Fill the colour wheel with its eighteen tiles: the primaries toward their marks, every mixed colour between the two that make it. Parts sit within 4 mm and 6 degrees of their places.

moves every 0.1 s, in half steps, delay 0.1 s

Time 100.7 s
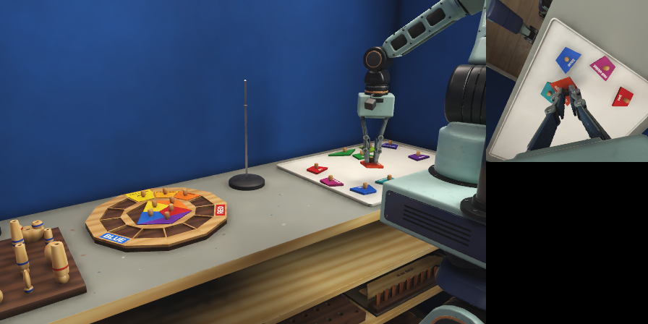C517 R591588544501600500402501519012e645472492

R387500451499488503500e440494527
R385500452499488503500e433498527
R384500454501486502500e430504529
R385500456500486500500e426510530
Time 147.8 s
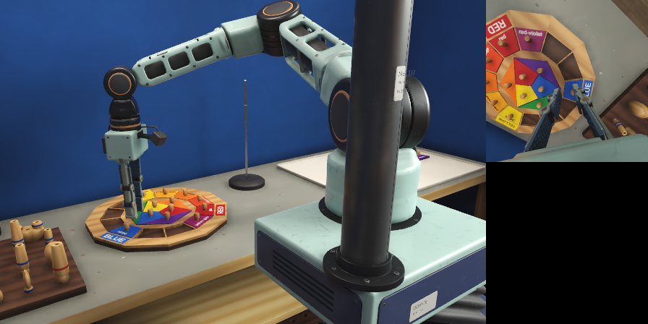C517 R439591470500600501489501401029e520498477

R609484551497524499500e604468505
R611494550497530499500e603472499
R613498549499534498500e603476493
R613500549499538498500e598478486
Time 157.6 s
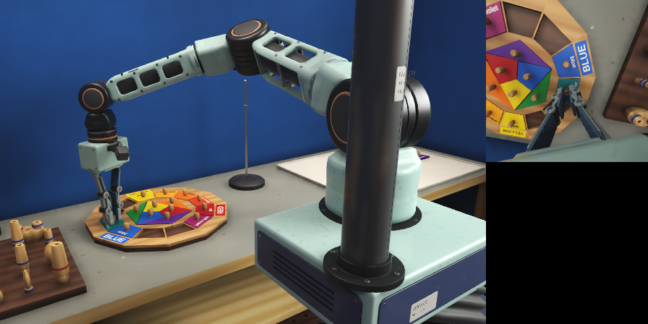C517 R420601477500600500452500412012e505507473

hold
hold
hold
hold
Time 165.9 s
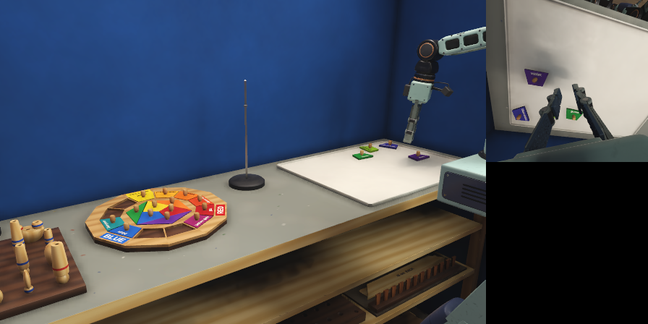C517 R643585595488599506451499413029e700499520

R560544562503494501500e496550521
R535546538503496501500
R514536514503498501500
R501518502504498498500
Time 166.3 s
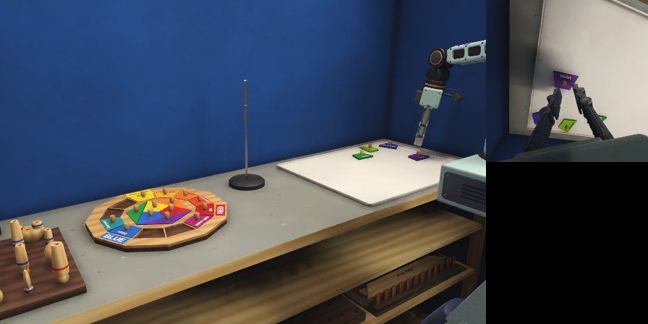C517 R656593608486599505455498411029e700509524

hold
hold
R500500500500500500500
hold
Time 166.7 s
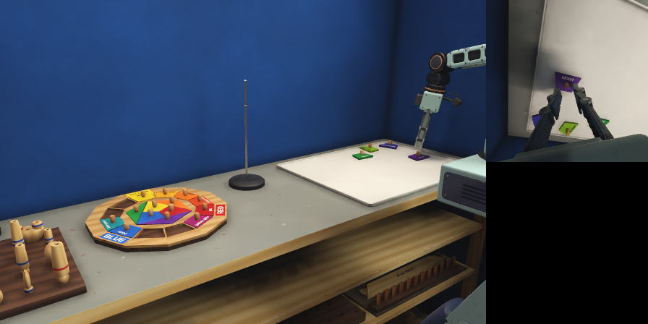C517 R656595608486599507456500410029e700510524

R500502500
R500516500
R500530500
R500532500
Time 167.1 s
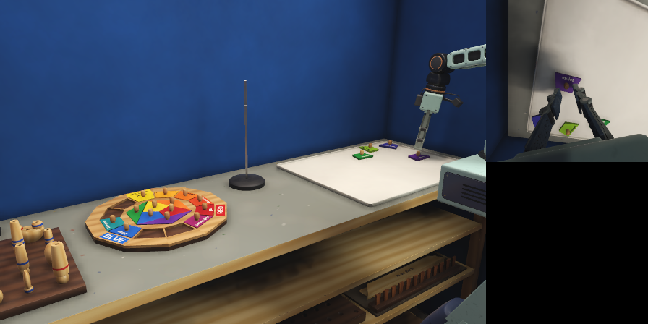C517 R656596608486599507456500410029e700511525

R500526500
R500516500
hold
hold
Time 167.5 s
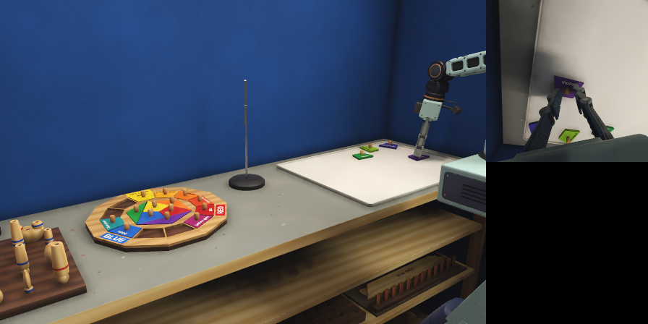C517 R656602608486599506456500410029e700513525

R500498500500500500471
hold
R500500500
hold
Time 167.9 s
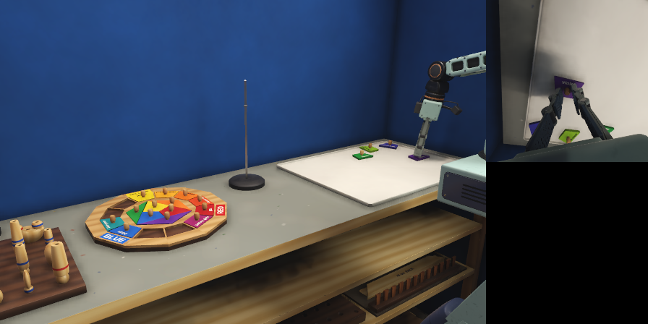C517 R657602608486599506456500410016e700513525

hold
hold
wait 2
R500488500
R497472497e503492497
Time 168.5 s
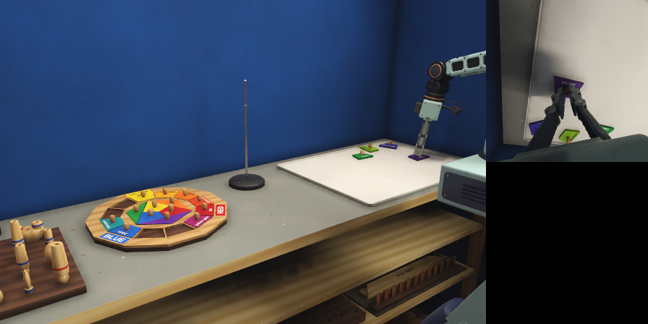C517 R657602608486599507456500410012e700513525

R480450487
R458442472
R432448450
R411466435e495458489
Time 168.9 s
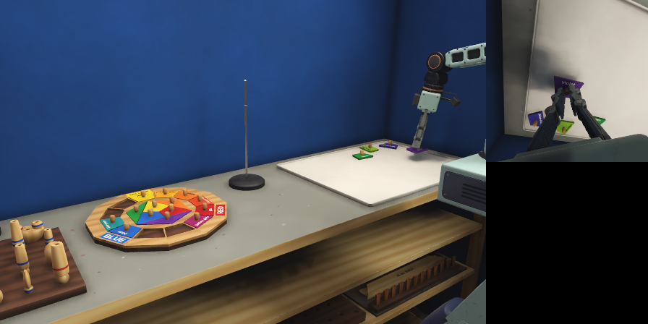C517 R652593605486599507456500410012e700507523

R400482428e490468496
R397492427e482472503
R394498426e475472508
R396500426e469474513
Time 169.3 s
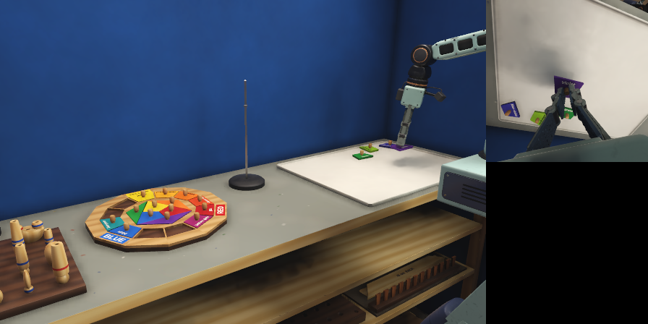C517 R631588590487599507456501410012e698498522

R397500427e462478518
R397500427e457480522
R397500427e450480525
R396500426e440480527
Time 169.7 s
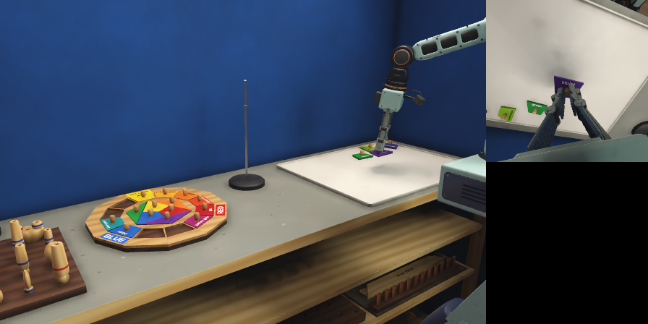C517 R611588576486599507456500410012e689492526

R397498427e433482527
R396498424e426484526
R396500426e420488526
R396500426e413490525
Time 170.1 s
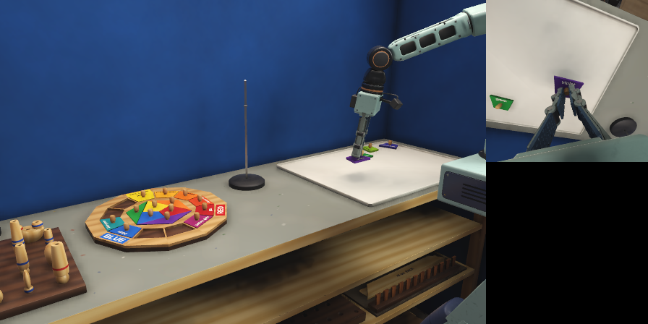C517 R585588557486599507456500410012e674488531

R397500427e409492520
R397500427e403496516
R396500426e397500512
R396500426499502503500e395502506
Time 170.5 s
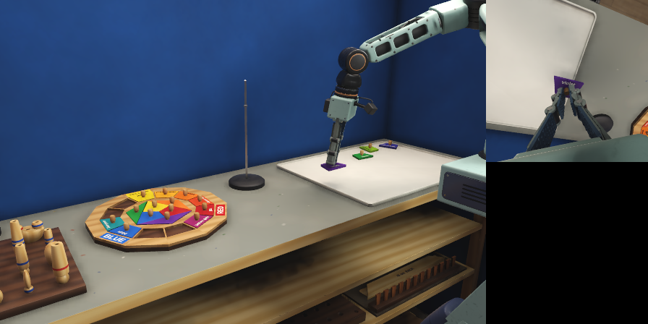C517 R562588541486599507456500410012e653486536

R396500426e394506500
R396500426e394510494
R397500427e393512485
R399498427e392514479
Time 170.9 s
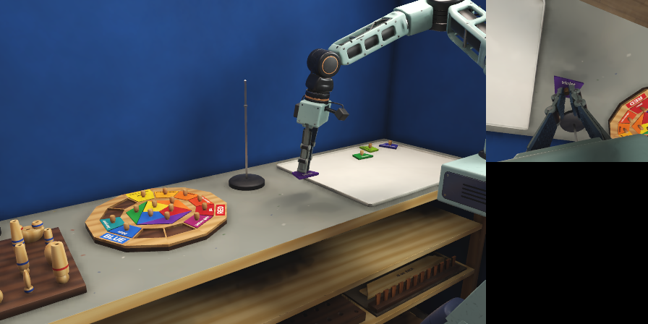C517 R538588524486599506455499411012e629487536

R398500425e392520473
R396500426e392522464
R397500427501500502500e396524456
R397500427e400526450
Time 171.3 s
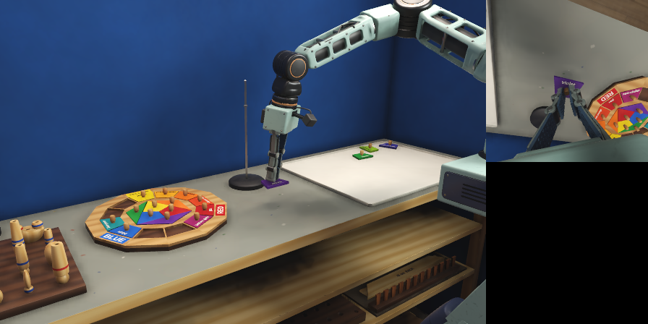C517 R516588507486599506455499411012e604491530

R397500427e403528442
R396500426501500502500e406534434
R396500426e410538427
R397502427e415540418
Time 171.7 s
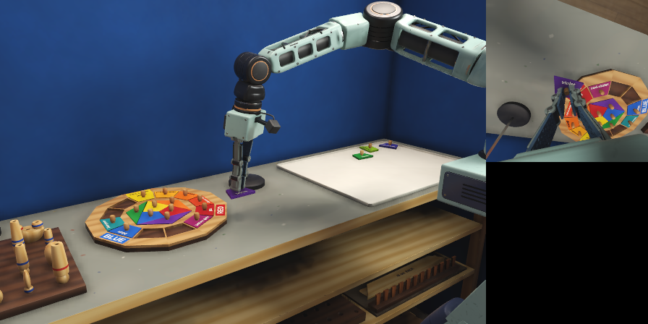C517 R496588493486599506455499411012e582498517

R398506429e417546406
R401514432e426550398
R416522443e439552404
R437528457
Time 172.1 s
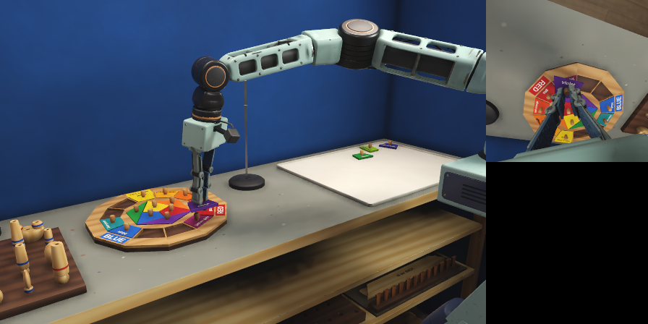C517 R473589477487599506455499411012e564509496

R460530475
R478526487
R490520497
R496514502
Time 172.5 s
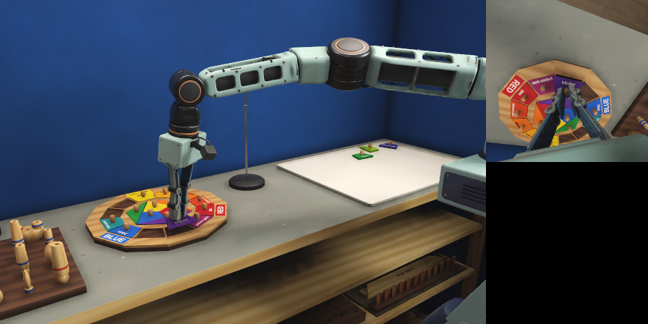C517 R461595468486599507455499411012e557518481

R499508503
hold
hold
hold
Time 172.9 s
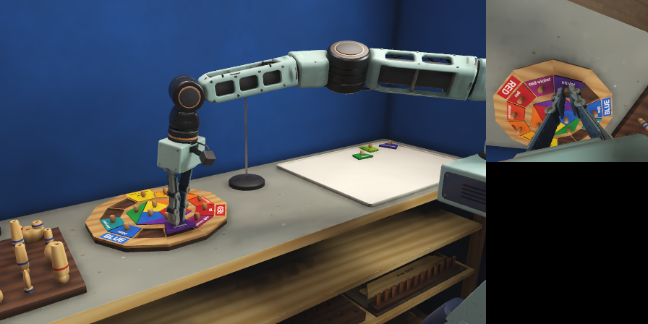C517 R460597468485599507455499411012e556519481

R500504500
R500508500
R500512500
R500512500
R500510500
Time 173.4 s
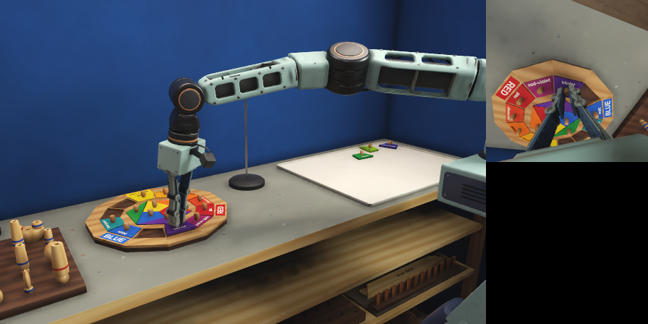C517 R460599468485599507455499411012e556519481

R500508500
hold
hold
R500502500500500500517
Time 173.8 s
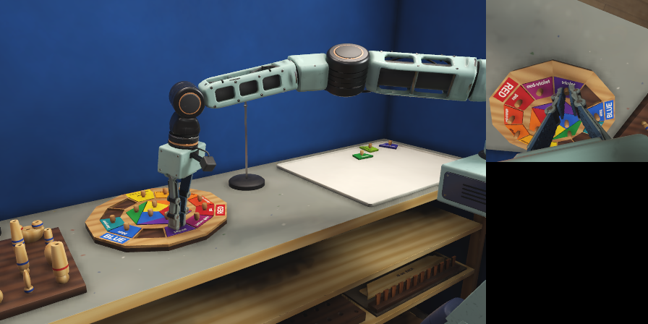C517 R460600468485599507455499411012e556520481

hold
R500500500
hold
hold
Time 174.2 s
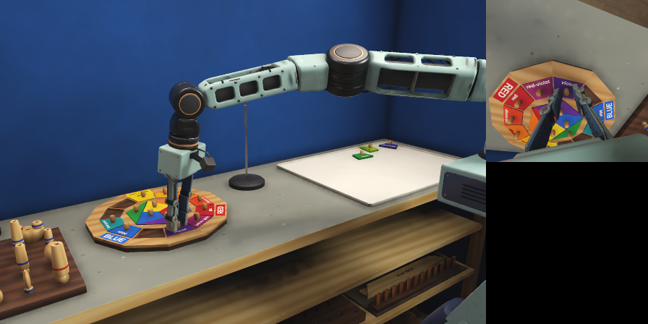C517 R460601468485599507455499411027e556520481

hold
R500486500
R503472503
R518456518
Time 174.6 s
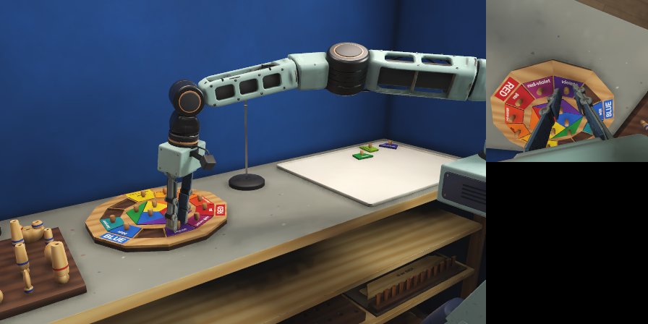C517 R460600468485599507455499411029e556520481

R539448538500502500500e533452571
R564454562
R582472579498504501500
R591486590500506500500e580450606
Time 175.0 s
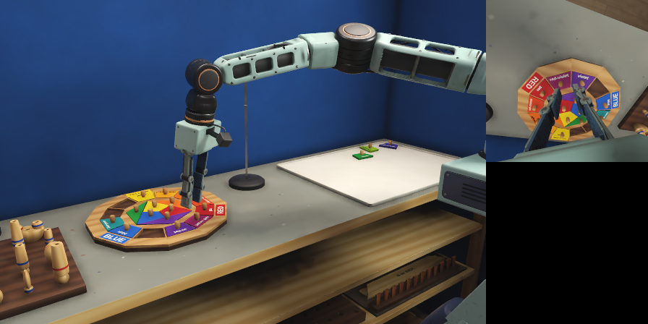C517 R471589478484598507454499411029e563509495

R593494590500506500500e583460594
R592498588500506500500e585464582
R590500589500508500500e587466570
R591500590501510502500e590468563
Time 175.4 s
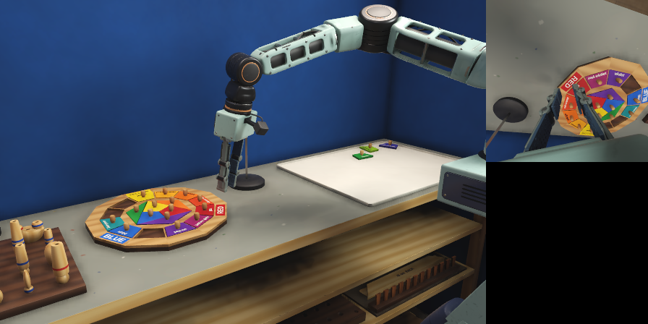C517 R491588498483598509450499414029e582499516

R590500589501510502500e591470554
R592500588502510499500e590474546
R592500588502510499500e591478538
R591500590503510501500e593478533
